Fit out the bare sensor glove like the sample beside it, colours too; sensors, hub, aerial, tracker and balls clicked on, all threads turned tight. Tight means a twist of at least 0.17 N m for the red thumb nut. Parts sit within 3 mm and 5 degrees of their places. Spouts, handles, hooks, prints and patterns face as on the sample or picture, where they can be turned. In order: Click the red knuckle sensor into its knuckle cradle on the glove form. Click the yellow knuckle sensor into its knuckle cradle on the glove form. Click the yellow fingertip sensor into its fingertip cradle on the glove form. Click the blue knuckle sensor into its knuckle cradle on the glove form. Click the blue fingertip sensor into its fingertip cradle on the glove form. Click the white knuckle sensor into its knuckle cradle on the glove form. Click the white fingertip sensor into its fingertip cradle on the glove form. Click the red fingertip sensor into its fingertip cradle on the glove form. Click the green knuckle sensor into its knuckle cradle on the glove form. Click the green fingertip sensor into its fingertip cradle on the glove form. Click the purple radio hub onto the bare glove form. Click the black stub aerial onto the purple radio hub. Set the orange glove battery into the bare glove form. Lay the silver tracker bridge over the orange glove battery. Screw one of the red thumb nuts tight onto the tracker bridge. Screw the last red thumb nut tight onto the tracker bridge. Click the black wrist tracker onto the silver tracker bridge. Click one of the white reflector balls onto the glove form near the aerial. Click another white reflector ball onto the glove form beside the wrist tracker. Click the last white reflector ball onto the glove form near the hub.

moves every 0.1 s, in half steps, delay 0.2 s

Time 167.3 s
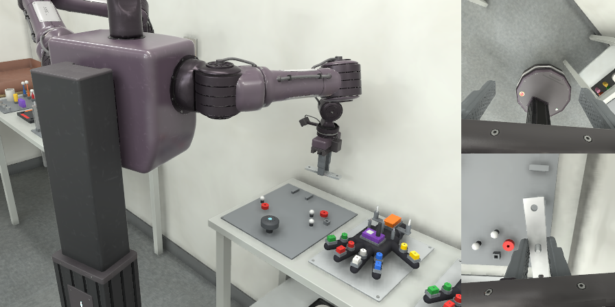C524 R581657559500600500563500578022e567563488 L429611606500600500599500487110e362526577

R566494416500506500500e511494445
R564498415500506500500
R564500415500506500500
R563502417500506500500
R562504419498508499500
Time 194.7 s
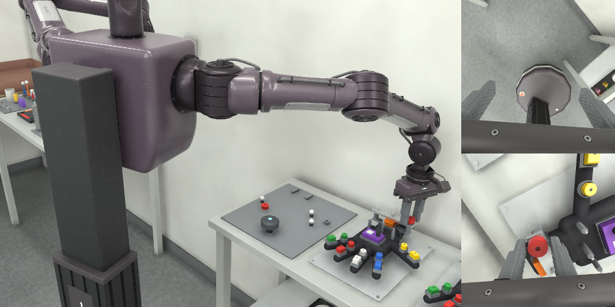C524 R627667504500600500408500461032e570566465 L429611606500600500599500487110e362526577

hold
hold
hold
hold
hold
R496496500500508500500
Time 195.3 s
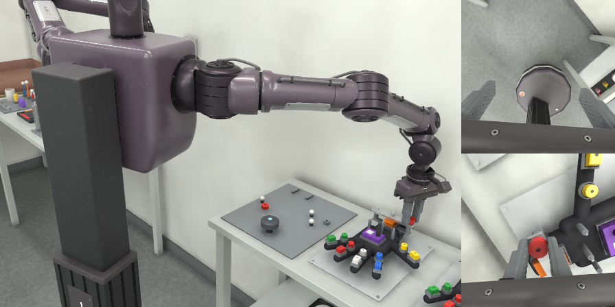C524 R627667504500600500408500461024e570566465 L430611606500600500599500487110e362526577

R496496500500546500500
R496496500500588500500
R496496500500606500500
R497496501500608500500e501510510
R497496501502608501500
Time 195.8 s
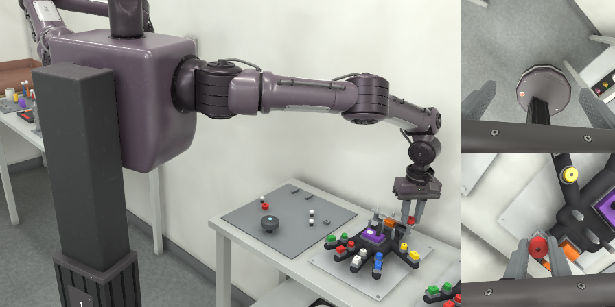C524 R627667504500600500401500516024e570568464 L430611606500600500599500487110e362526577

R497496501502608501500
R497496501502610501500
R498496499502610501500
R498496499502610501500
R498496499502610501500
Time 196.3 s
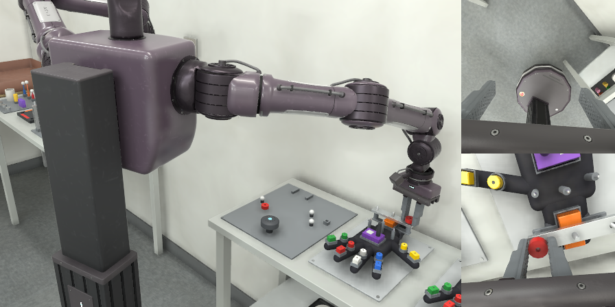C524 R627667504500600500464500593024e570571464 L429611606500600500599500487110e362526577

R498496499502608501500
R498496499501608498500
R498496499501610498500e500504504
R498496499501610498500
R498496499501608498500
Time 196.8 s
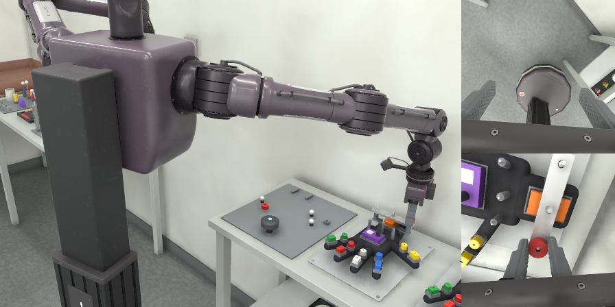C524 R627667504500600500563500578024e570573464 L430611606500600500599500487110e362526577

R498496499501608498500
R497496498501610498500
R497496498501610498500
R497496498500608500500
R497494498500608500500
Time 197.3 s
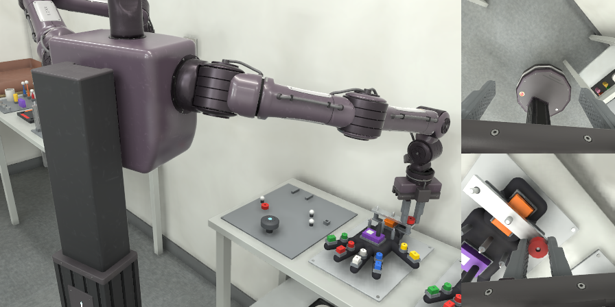C524 R627668504500600500599500485024e569576464 L430611606500600500599500487110e362526577

R497494498500608500500
R497494498500610500500
R497494498500610500500
R497494498500608500500
R497494498500608500500e499502509
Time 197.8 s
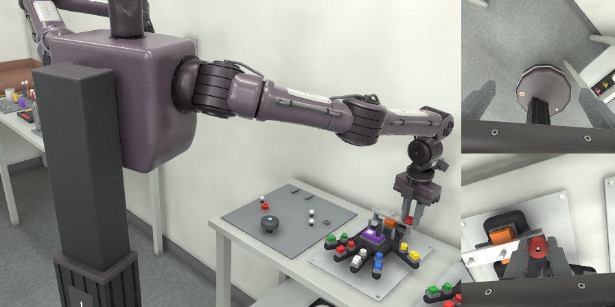C524 R627668504500600500537500407024e568579464 L430611606500600500599500487110e362526577

R497494498500610500500
R497494498500610500500
R497494498500602500500
R496494500500562500500
R496494500500522500500
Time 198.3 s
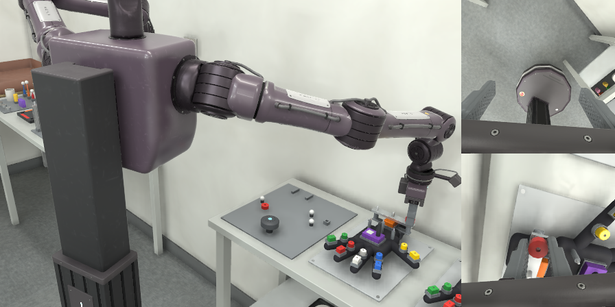C524 R627668504500600500440500420024e568581463 L430611606500600500599500487110e362526577

hold
hold
R497494498500500500510
R497494498500500500507
hold
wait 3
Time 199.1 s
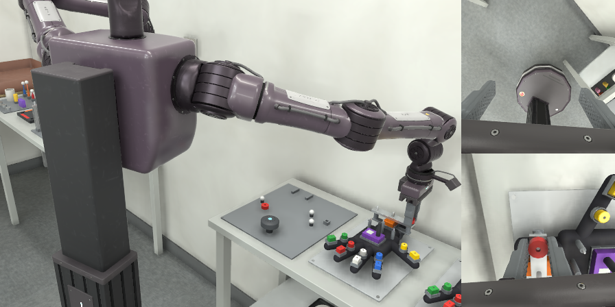C524 R627667504500600500432500427030e568581463 L429611606500600500599500487110e362526577

R496498500500492500500
R496498500500452500500
R496498500500412500500
R496498500500396500500
R496498500500392500500
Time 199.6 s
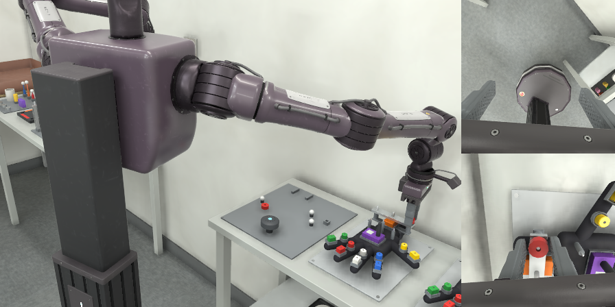C524 R627667504500600500453500412031e568580464 L430611606500600500599500487110e362526577

R496496500501390498500
R497496498501390498500
R497498498498392499500e500486507
R496498500498392499500
R496496500500392500500
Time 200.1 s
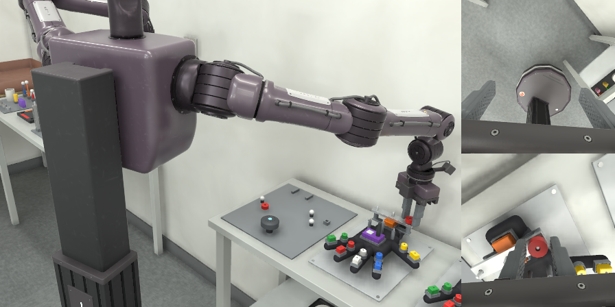C524 R627667504500600500552500414031e569577463 L429611606500600500599500487110e362526577

R496498500500390500500
R496498500500390500500
R497498498501392498500
R497496501501392498500
R497496498498392499500
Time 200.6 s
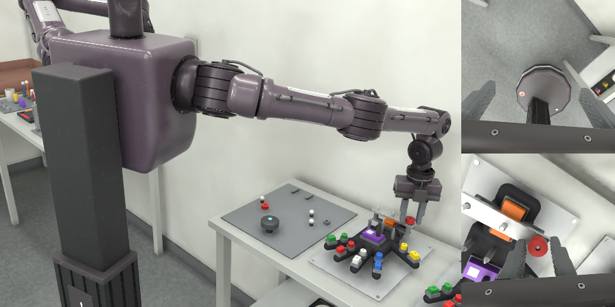C524 R627667504500600500600500502031e569575463 L429611606500600500599500487110e362526577

R496496500498392499500
R496498500500390500500
R498498499501390498500e503486507
R498498499501392498500
R497496498500392500500
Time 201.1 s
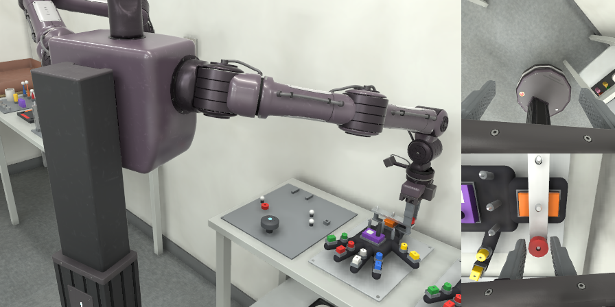C524 R627667504500600500548500588031e570572464 L429611606500600500599500487110e362526577

R496498500500392500500
R496498500501392498500
R496498500499392497500
R497496498498392499500
R498496499500390500500
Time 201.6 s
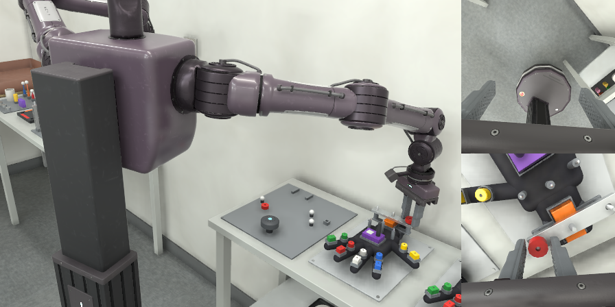C524 R627667504500600500449500586031e570570464 L430611606500600500599500487110e362526577

R498498499500390500500
R496498500500392500500
R496496500500392500500e503486514
R497496498501398498500
R497496501501436498500
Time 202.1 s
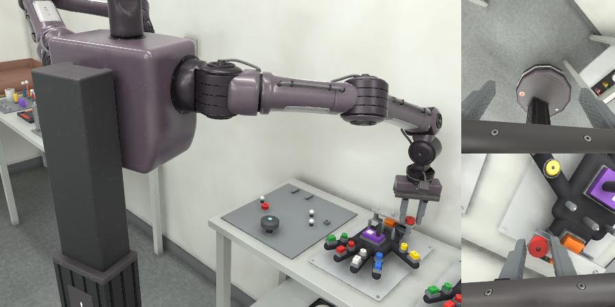C524 R627667504500600500400500499031e570566465 L430611606500600500599500487110e362526577

R497498498
R497498501500498500500
R497498498500500500469
hold
hold
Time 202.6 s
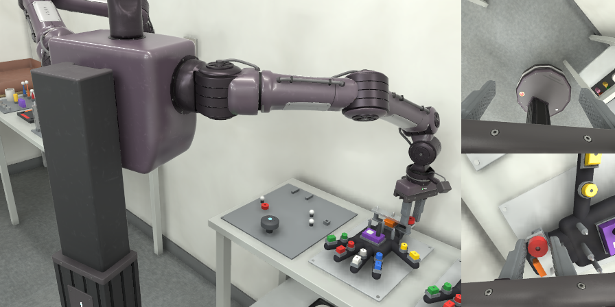C524 R627667504500600500408500461031e570565465 L429611606500600500599500487110e362526577

hold
hold
hold
R496498500500508500500
R496498500500546500500
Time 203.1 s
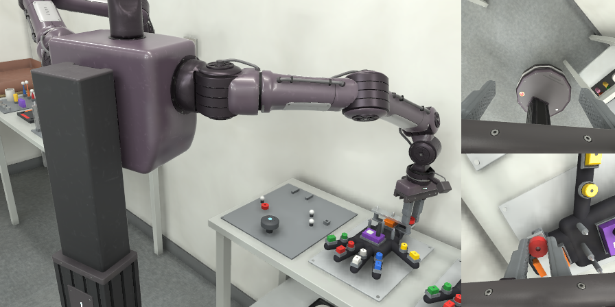C524 R627667504500600500408500461023e570565465 L430611606500600500599500487110e362526577

R496498500500588500500
R496498500500606500500
R496496500500608500500
R497496498502608501500
R497496498502610501500
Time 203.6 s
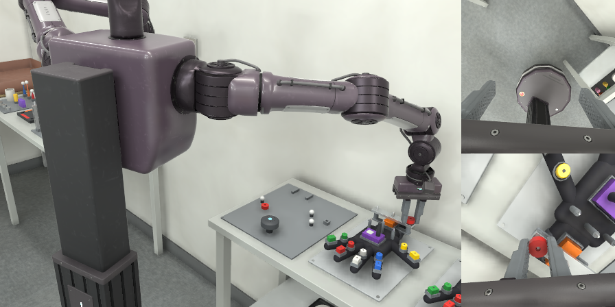C524 R627667504501600500404501526023e570568464 L430611606500600500599500487110e362526577

R497496498502610501500
R498496499502608501500
R497496501502608501500
R498496499502610501500e500506512
R498496499502610501500
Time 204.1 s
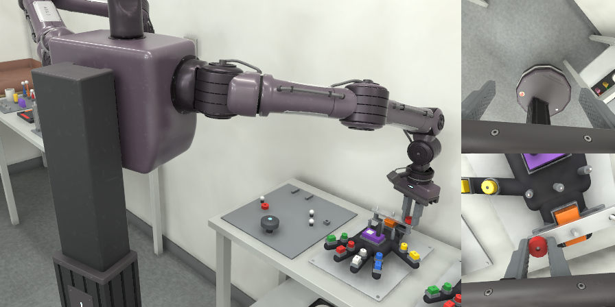C524 R627667504500600500474501597023e570572464 L429611606500600500599500487110e362526577

R498496499502608501500
R498496499503608499500
R498496499503610499500
R497496498501610498500
R497496498501608498500
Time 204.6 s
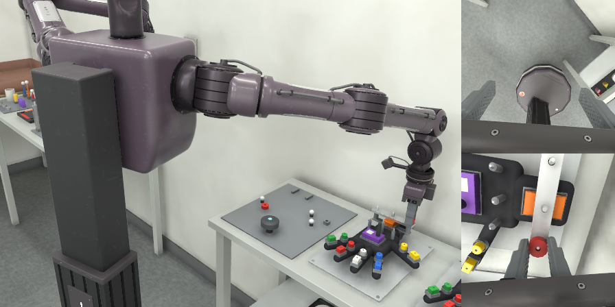C524 R627667504500600500571500571023e569574464 L429611606500600500599500487110e362526577

R497496498501608498500
R497496498501610498500
R497496498501610498500
R497496498501608498500
R497496498501608498500
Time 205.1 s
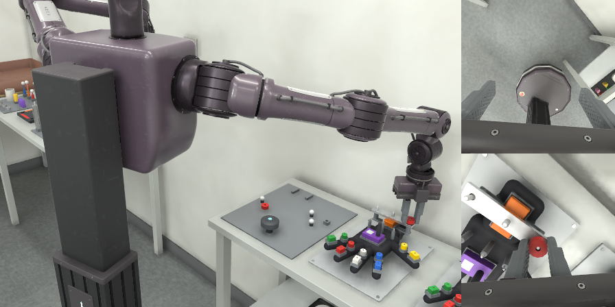C524 R627667504500600500597500474023e569577463 L430611606500600500599500487110e362526577

R497496498500610500500e498504511
R497496498500610500500
R497496498500610500500
R497496498500610500500
R497496498501612498500
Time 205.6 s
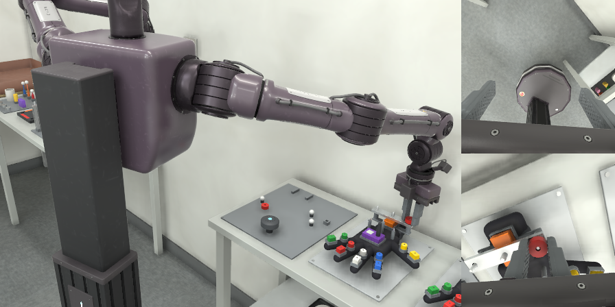C524 R627667504500600500527500404023e569579464 L429611606500600500599500487110e362526577

R498496499501614498500
R498496499500608500500
R496496500502568501500
hold
R496496500
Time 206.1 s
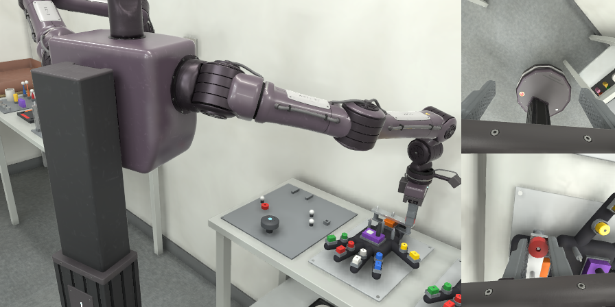C524 R627667504500600500436500423024e568581464 L430611606500600500599500487110e362526577

hold
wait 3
R494494501
hold
R494494501500500500500
hold
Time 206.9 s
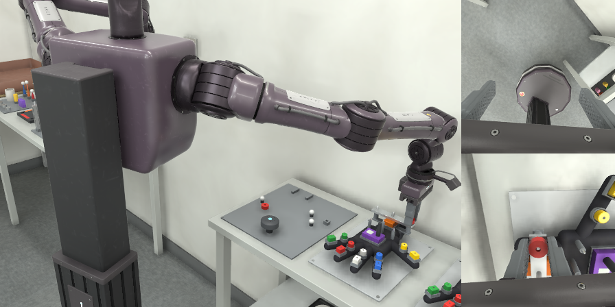C524 R627667504500600500432500427024e568581463 L430611606500600500599500487110e362526577

hold
R494494501500500500510
R494494501500500500508
hold
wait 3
R497500498500476500500
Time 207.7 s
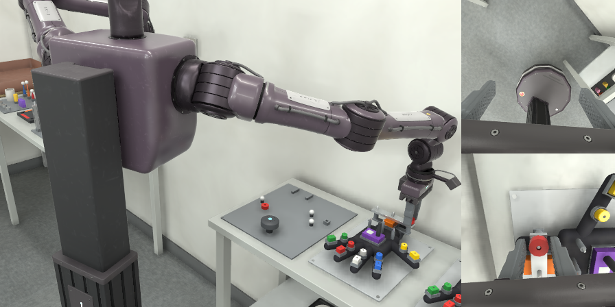C524 R627667505500600500432500426032e568581464 L429611606500600500599500487110e362526577

R497500498500432500500
R497498498499404497500
R497496498499396497500
R495496497500394500500e503486507
R496496500500394500500
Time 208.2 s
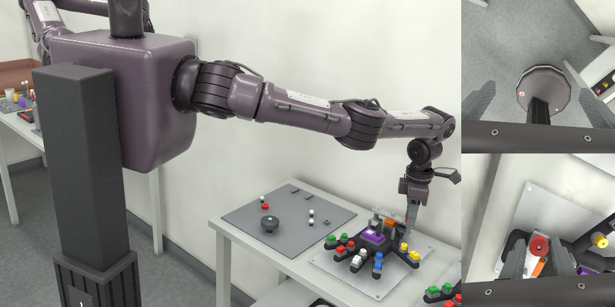C524 R627667504500600500489500401032e568580463 L430611606500600500599500487110e362526577

R498496499500394500500
R496498500500394500500
R496498500498394499500
R497498498499394497500
R497498498500394500500
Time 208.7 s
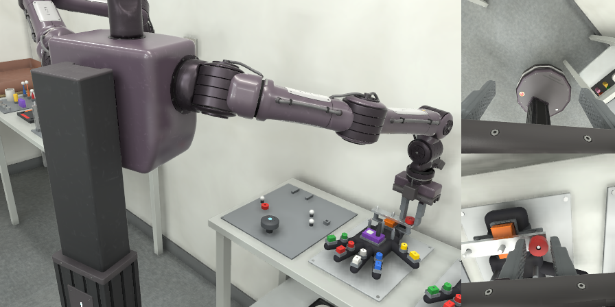C524 R627667504500600500579500439032e569577463 L430611606500600500599500487110e362526577

R497496498500394500500
R497496501500394500500
R496498500498394499500
R496498500501396498500
R497498498501394498500e504486505
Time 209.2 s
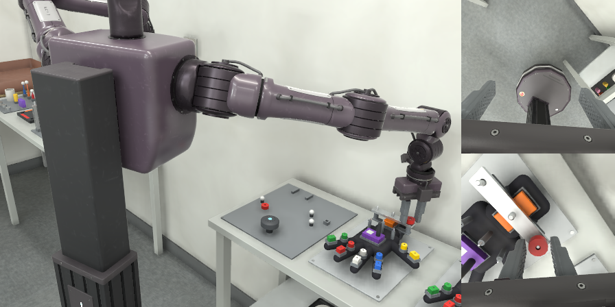C524 R627667504500600500594500535032e569575464 L429611606500600500599500487110e362526577

R497496498500394500500
R497496501500394500500
R496498500501394498500
R497498498501394498500
R497496498498420499500
